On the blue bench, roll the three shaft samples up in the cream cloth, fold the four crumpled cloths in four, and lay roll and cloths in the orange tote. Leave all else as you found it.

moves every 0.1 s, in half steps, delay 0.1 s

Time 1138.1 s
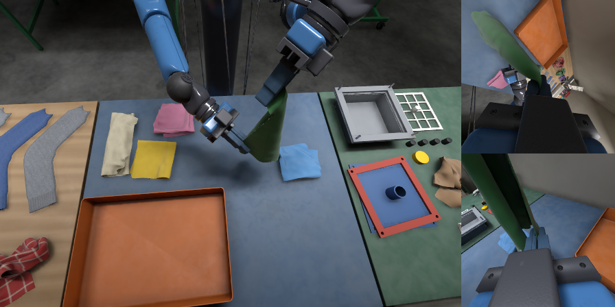C567 R520625304575534444440500420006e447591410 L520579309450577461449437441006e552588391

hold
hold
hold
hold
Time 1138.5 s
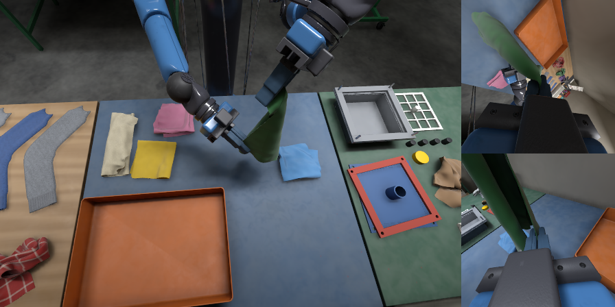C567 R520625304575534444440500420006e447591410 L520579309450577461449437441006e552588391

hold
hold
hold
hold
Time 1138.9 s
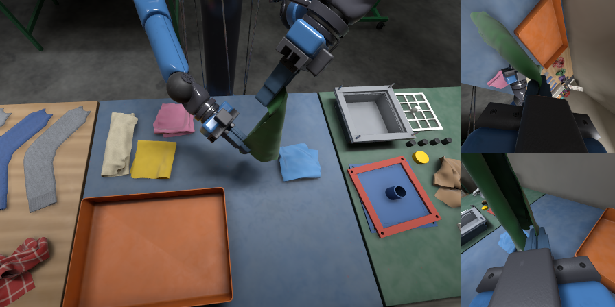C567 R520625304575534444440500420006e447591410 L520579309450577461449437441006e552588391

hold
hold
hold
hold
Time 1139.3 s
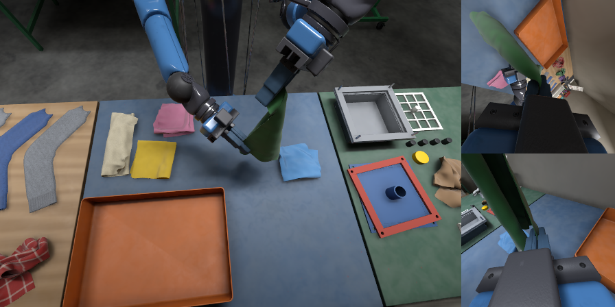C567 R520625304575534444440500420006e447591410 L520579309450577461449437441006e552588391

hold
hold
hold
hold
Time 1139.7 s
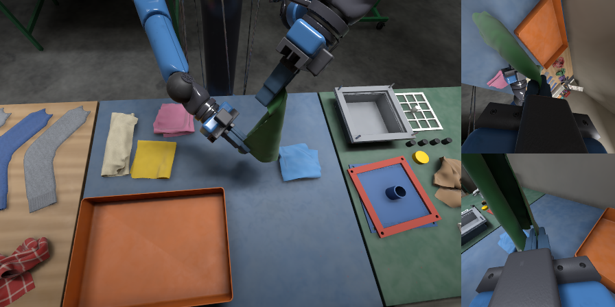C567 R520625304575534444440500420006e447591410 L520579309450577461449437441006e552588391

hold
hold
hold
hold
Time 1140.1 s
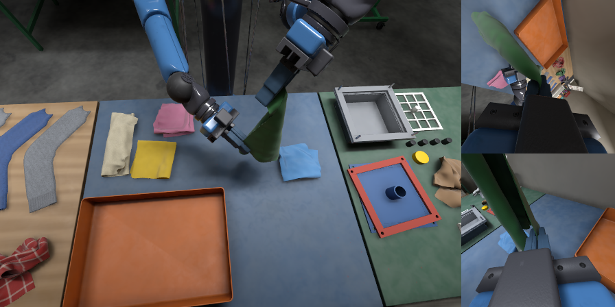C567 R520625304575534444440500420006e447591410 L520579309450577461449437441006e552588391

hold
hold
hold
hold
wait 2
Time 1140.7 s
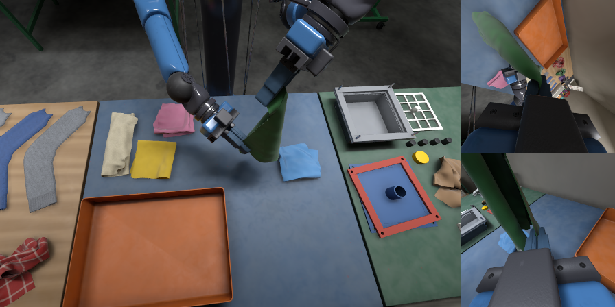C567 R520625304575534444440500420006e447591410 L520579309450577461449437441006e552588391

hold
hold
R496500501499500503507 L502498499497502497500
R493498505497498503500 L504498500495504493500
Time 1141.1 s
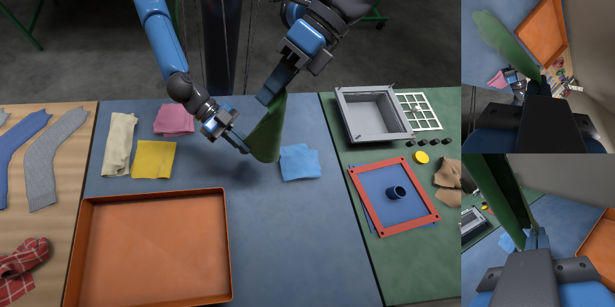C567 R520625304575534444440499420006e447591410 L520579309450577460449437442006e552588391

R490498506496496506500 L505498502494506490500
R488496507495494509500 L507498501490508487500
R484494509493492509500 L510496498489510483500
R482494509490490513500 L513496499487512479500
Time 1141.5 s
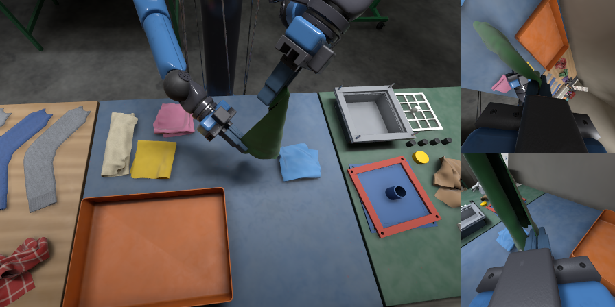C567 R518625305575536445443494418006e446591412 L522579309455579458441438448006e552588391

R480492510490490513500 L513496499485514478500
R480492510490490513500 L512496497485512478500
R480492510491490514500 L512496497485512478500
R480494510491492514500 L513496499485514478500
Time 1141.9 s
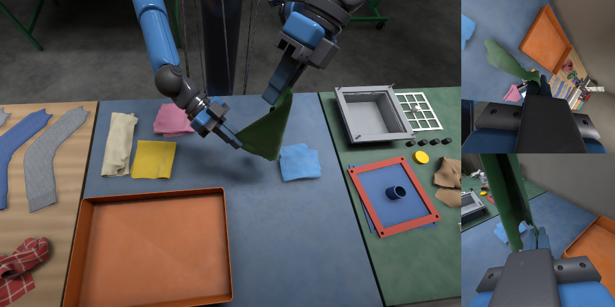C567 R514623307576539448451482415006e445591414 L524579309463581453427444461006e551588392

R480494510492492512500 L514494499485514478500
R480494510492490512500 L514494497487512477500
R482496509492492512500 L512494497487516479500
R484498509494494511500 L511494496488520481500
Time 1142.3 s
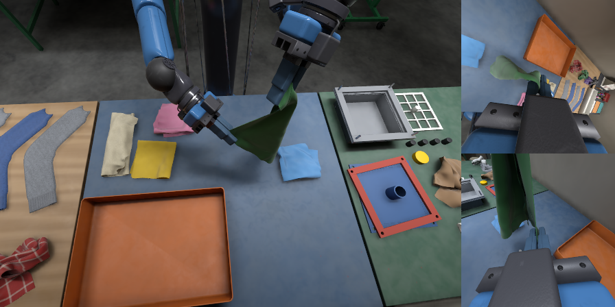C567 R510620309575543450458473413006e445591415 L526579308470581450416452473006e551589393

R484498509496494510500 L513494495488520481500
R482500509496494510500 L514492497488520481500
R482500509496492510500 L514490497488518481500
R483500511496492510500 L514490497487518479500
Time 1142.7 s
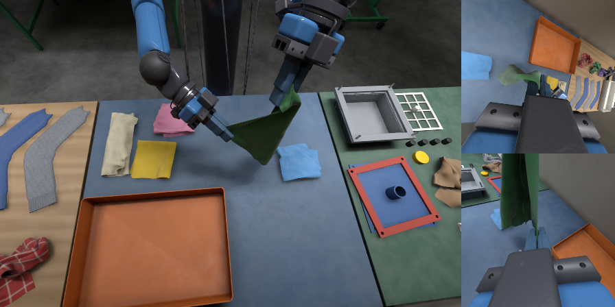C567 R508618310574546451464465413006e445591416 L528579308472581449408462491006e551589394

R483500511495494509500 L514492497487520479500
R481502512495494509500 L514492497487520479500
R480502510494494511500 L516492496487518479500
R481500512494494511500 L516492496487518479500
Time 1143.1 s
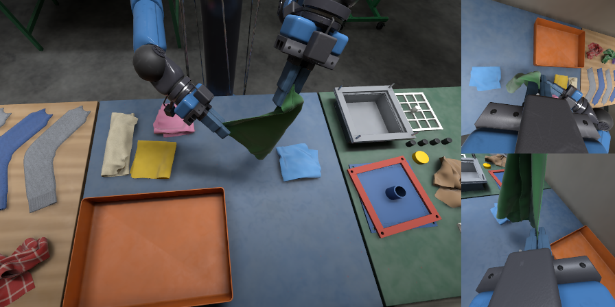C567 R505616312574548453472458413006e445591418 L529580308474581448403477511006e551589394

R483496511495494509500 L514494497488520481500
R486492508495492509500 L510500498488520481500
R488492507493492509500 L509502501490520480507
R488490509493494509500 L507502501491522482500
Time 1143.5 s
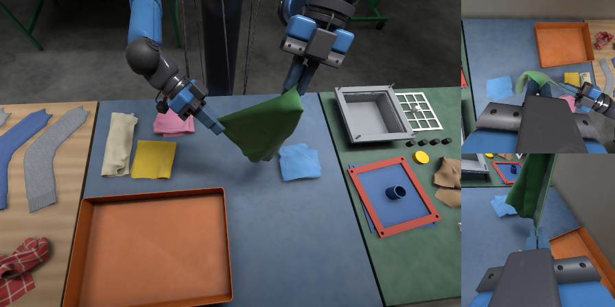C567 R502615314573551454479454414006e445591419 L532579307478580444404491525006e551589395

R489490511497500510500 L505504502492522486500
R490492508500504511500 L505504502492522486500
R490490508500508511500 L507504501492524486500
R490488508500510511500 L507506501493524488500
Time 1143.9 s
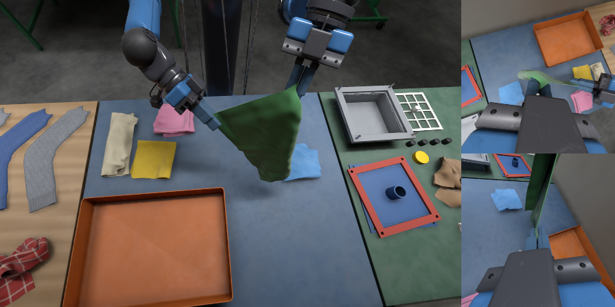C567 R499613316568556453483450415006e444591421 L533580307478579443410506543007e552590398

R489490511500510511500 L505506502493524488500
R489492511502508510500 L506506504493526488500
R491490510502508510500 L506506504492526486500
R491488510500510511500 L503508503492524486500
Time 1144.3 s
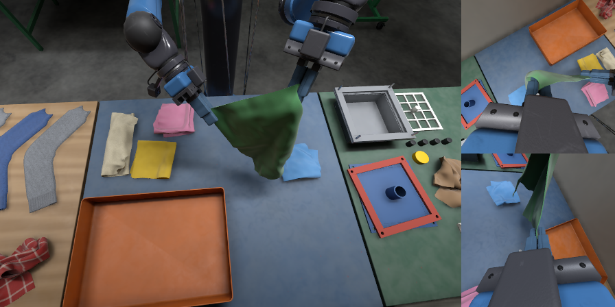C567 R497611318561561449482449416006e443590424 L534581308475578443420516557007e552590400

R489490511500510511500 L505508502492524486500
R489490511502508510500 L506508504493524488500
R492490512502508510500 L505510507493524488500
R492490512500510511500 L505510507492524486500
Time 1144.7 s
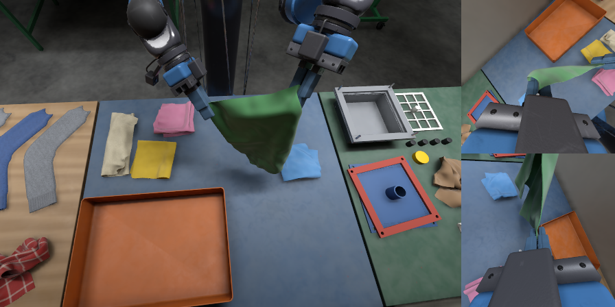C567 R495609320552566446480448417006e442590426 L535583308472578443434527570007e553590402

R492490512500508511500 L504510505492524486500
R490490513502508510500 L505510507493524488500
R491490514502510510500 L503512507493524488500
R493490514500510511500 L503512507492524486500
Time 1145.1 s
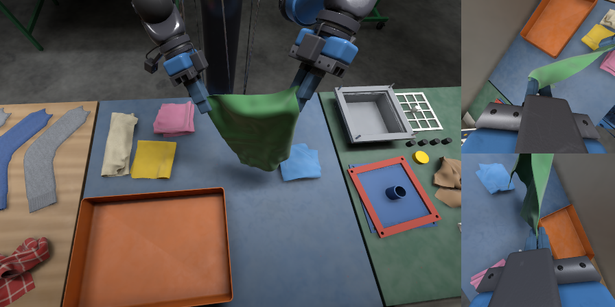C567 R492607323542571443478447418006e440590427 L537586310469577444453539580007e553591405

R491490514500510511500 L506512509494524485500
R491490516501510513500 L504512509494524485500
R491488516501510513500 L504514509493524483500
R491488516503510512500 L504516511493524483500
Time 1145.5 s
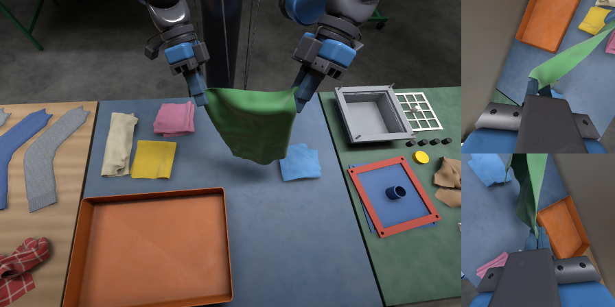C567 R491605326532574440477445420006e438590428 L537588311468578446471546584007e553591407

R492490518503510512500 L503516512496524484500
R492490518501512513500 L503516512496524484500
R492488518501512513500 L503516512494524485500
R494488517500510511500 L503518512494524485500
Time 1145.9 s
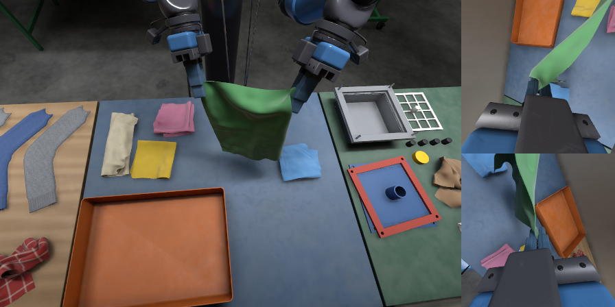C567 R489602330520577439476444421006e437590427 L538592314468580449493552585007e553591409

R494488517500510511500 L501518513493524483500
R494488517503510512500 L501518513493522483500
R495490515502510510500 L501516513495520487500
R494492513501508508500 L499512509496516491500
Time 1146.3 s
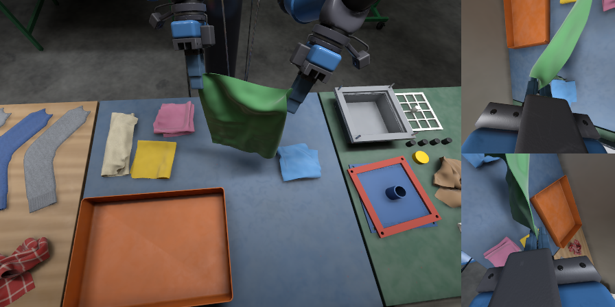C567 R487600334508578438474442423006e437590424 L538596317469581450514556582007e553591413

R496494510500506506500 L500508506497512493500
R499496507500504506500 L500506504498508494500
L499504503499504496500
L501502502
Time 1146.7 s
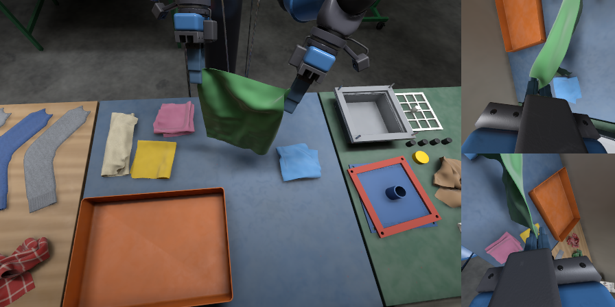C567 R487598336501579438474441424006e437590423 L538598318469582451526556578007e553591415

hold
hold
hold
hold
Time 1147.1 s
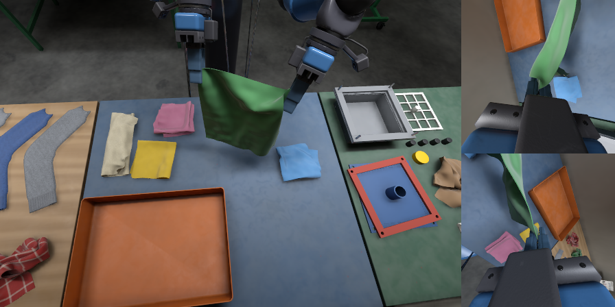C567 R487598336501579438474441424006e437590422 L538599318469582451527556578007e553591416

hold
hold
hold
hold
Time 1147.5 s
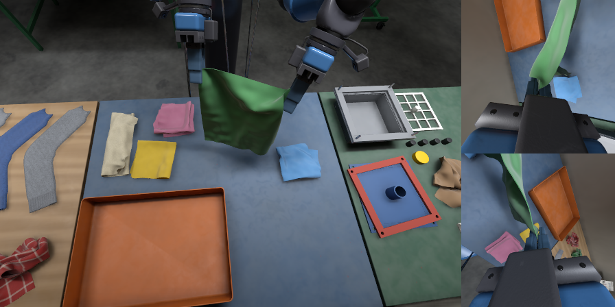C567 R487598336501579438474441424006e437590422 L539599318469582451526556578007e553591416

hold
hold
hold
hold
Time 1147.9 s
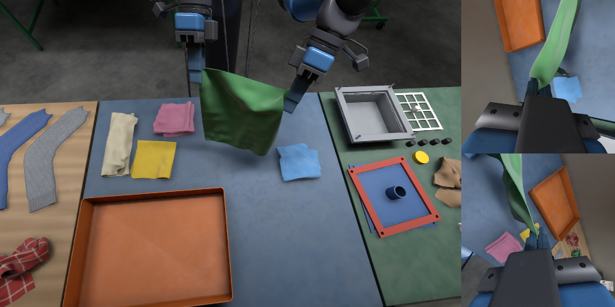C567 R487598336501579438474441424006e437590422 L539599318469582451526556578007e553591416

hold
hold
hold
hold
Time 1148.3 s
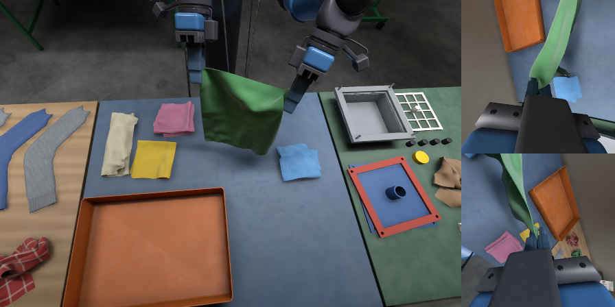C567 R487598336501579439474441424006e437590422 L539599318469582451526556578007e553591416

hold
hold
hold
hold
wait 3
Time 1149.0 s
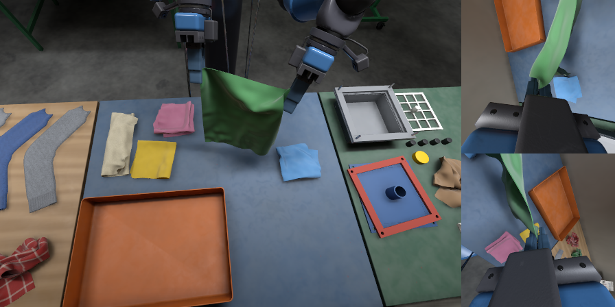C567 R487598336501579438474441424006e437590422 L539599318469582451526556578007e553591416

hold
hold
hold
hold
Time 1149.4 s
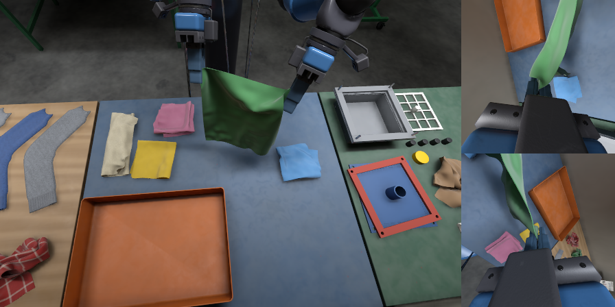C567 R487598336501579438474441424006e437590422 L539599318469582451526556578007e553591416

hold
hold
hold
hold
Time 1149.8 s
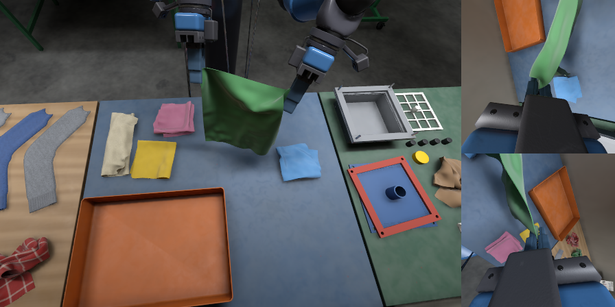C567 R487598336501579438474441424006e437590422 L539599318469582451526556578007e553591416

hold
hold
hold
hold
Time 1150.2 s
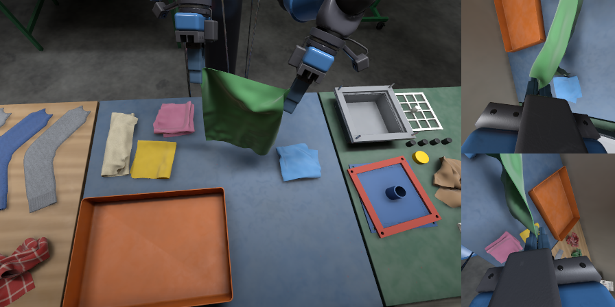C567 R487598336501579438474441424006e437590422 L539599318469582451526556578007e553591416

hold
hold
hold
hold
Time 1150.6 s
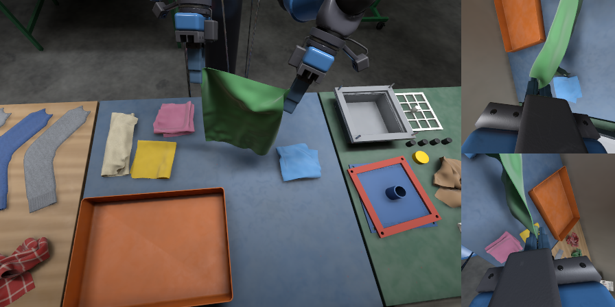C567 R487598336501579438474441424006e437590422 L539599318469582451526556578007e553591416

hold
hold
hold
hold
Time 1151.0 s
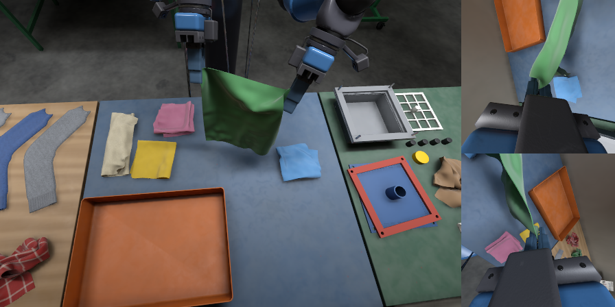C567 R487598336501579438474441424006e437590422 L539599318469582451526556578007e553591416

hold
hold
hold
hold
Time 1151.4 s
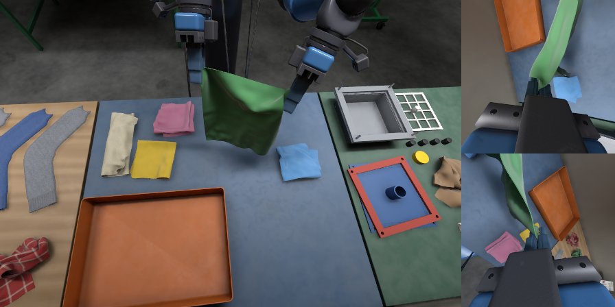C567 R487598336501579438474441424006e437590422 L539599318469582451526556578007e553591416

hold
hold
hold
hold
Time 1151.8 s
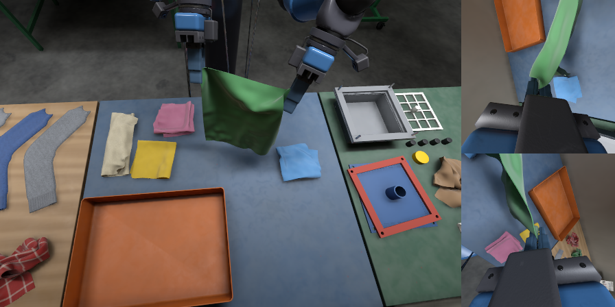C567 R487598336501579438474441424006e437590422 L539599318469582451526556578007e553591416

hold
hold
hold
hold
hold
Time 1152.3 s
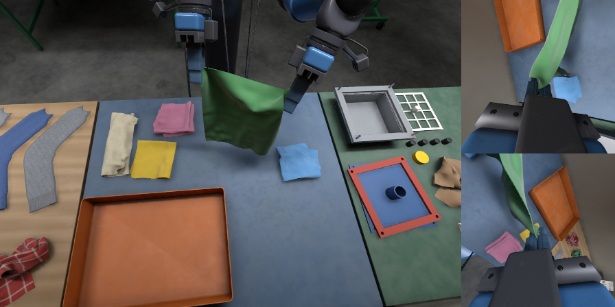C567 R487598336501579438474441424006e437590422 L539599318469582451526556578007e553591416

hold
hold
hold
hold
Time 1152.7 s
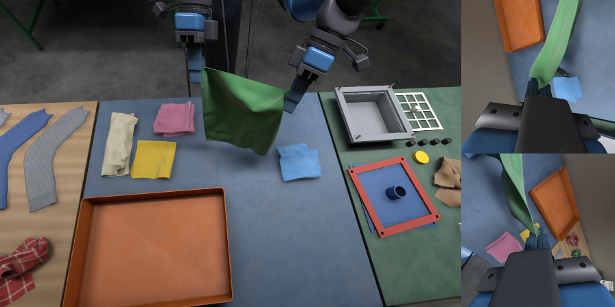C567 R487598336501579438474441424006e437590422 L539599318469582451526556578007e553591416

hold
hold
hold
hold
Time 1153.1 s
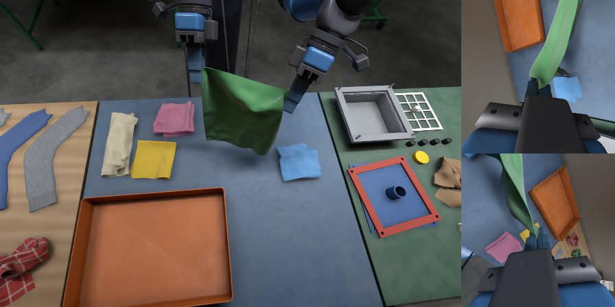C567 R487598336501579438474441424006e437590422 L539599318469582451526556578007e553591416

hold
hold
hold
hold
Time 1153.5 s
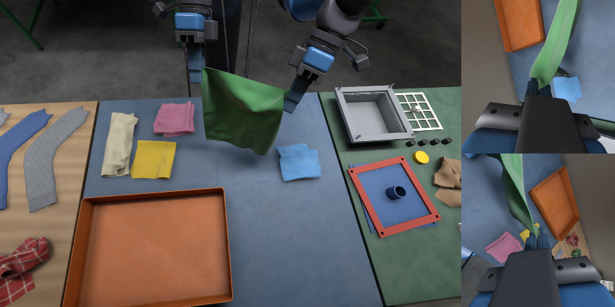C567 R487598336501579438474441424006e437590422 L539599318469582451526556578007e553591416

hold
hold
hold
hold
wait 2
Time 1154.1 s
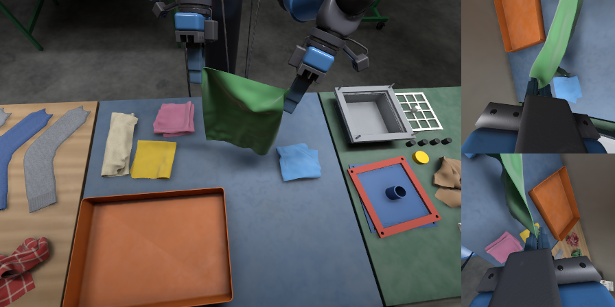C567 R487598336501579438474441424006e437590422 L539599318469582451526556578007e553591416

hold
hold
hold
hold
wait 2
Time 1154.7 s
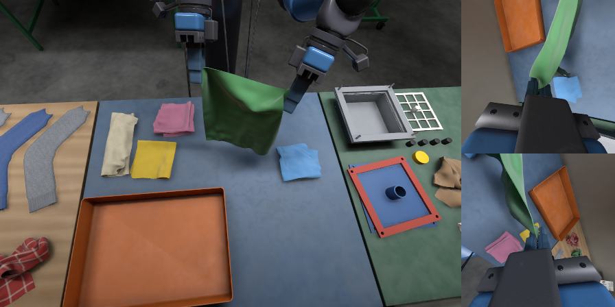C567 R487598336501579438474441424006e437590422 L539599318469582451526556578007e553591416

hold
hold
hold
hold
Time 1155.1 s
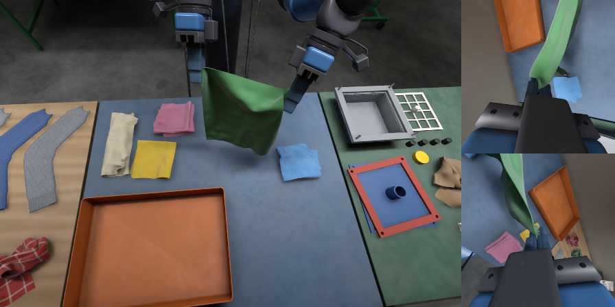C567 R487598336501579438474441424006e437590422 L539599318469582451526556578007e553591416

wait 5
L500500500499500498500
R498500501 L500500500499498496500
L502500499500496494500
R498500501 L502500499499496492500
R498500501503502501500 L502502499496494491500
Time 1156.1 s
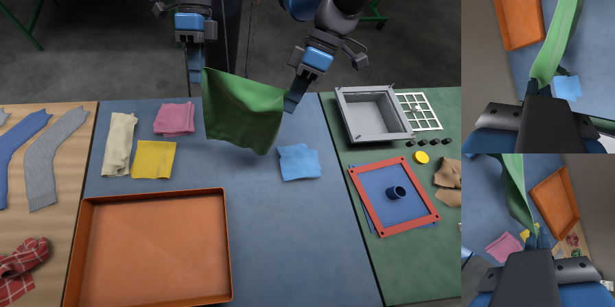C567 R486599336501579438474441424006e437590423 L539599318472582451527556578007e553591416

R497500503 L504502499496492489500
R497502503501502502500 L506502498497492486500
R496502501501502504500 L506502500497490486500
R496502501 L504502500496488484500
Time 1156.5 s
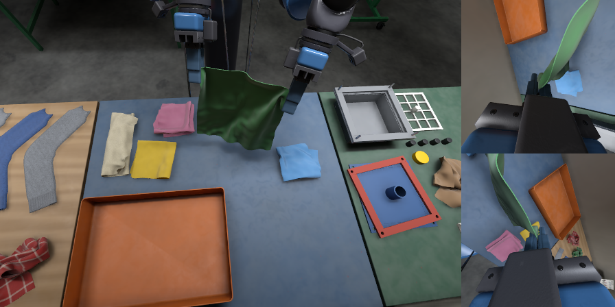C567 R486599336499580439473441423006e437590422 L540599318482583447528556578007e553591418

R496502501503502501500 L504502500496490484500
R496502501503502501500 L506502498496490484500
R496500501 L506502498496490484500
R497502503501502504500 L506502498496490484500
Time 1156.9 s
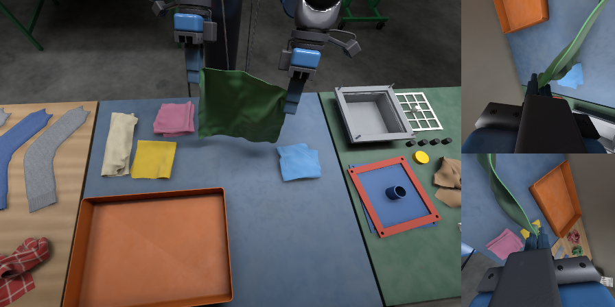C567 R485599337497581441473442423006e438590422 L541600317498583444528555579007e554591419

R497502503 L506502500496490484500
R496502501503502501500 L504502500496488484500
R496502501503502501500 L504502500496488484500
R496500501 L506502500496490484500
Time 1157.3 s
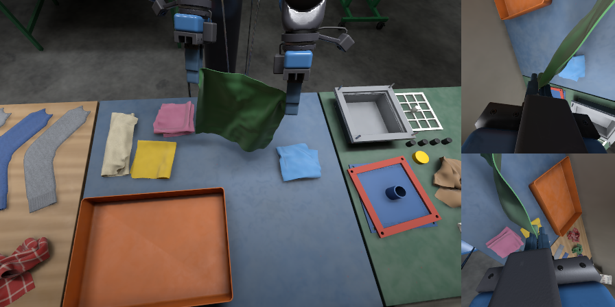C567 R484600337495581442473443422006e438590421 L542600317511580442527554580007e555591419

R497500503501502502500 L506502500496490484500
R497502503501502504500 L504500500497490486500
L504500499496492489500
R498500501503500501500 L504500499496494491500
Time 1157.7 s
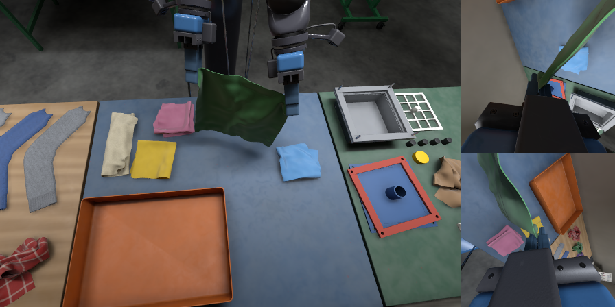C567 R484600338493582443473443422006e438590421 L543601317524577441527553580007e556591419

R498500501 L503500501499494492500
R498500501 L501500502500496494500
R498500501500502500500 L502500499498498494500
hold
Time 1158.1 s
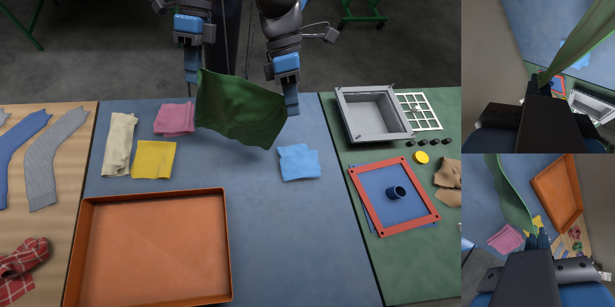C567 R483600338492582444474444422006e439590421 L544601317532574440527553580007e556591418

hold
hold
hold
hold
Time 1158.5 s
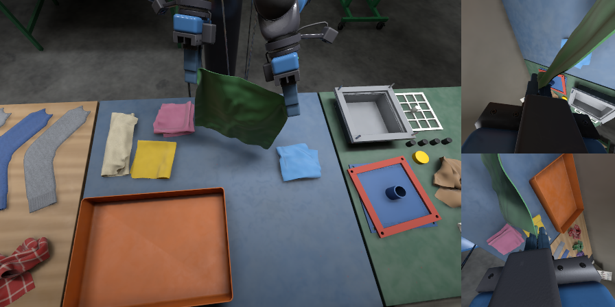C567 R483600338492582444473444422006e439590421 L544601317533573440528553580007e556591418

hold
hold
hold
hold
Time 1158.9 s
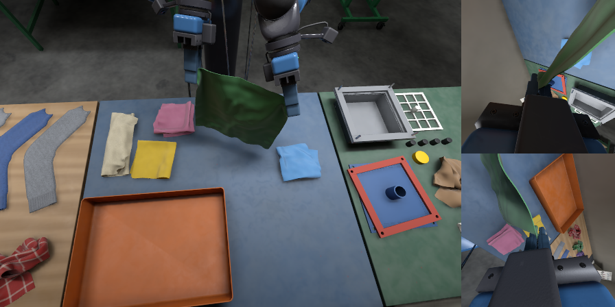C567 R483600338492582444473444422006e439590421 L544601317533573440528553580007e556591418

hold
hold
hold
hold
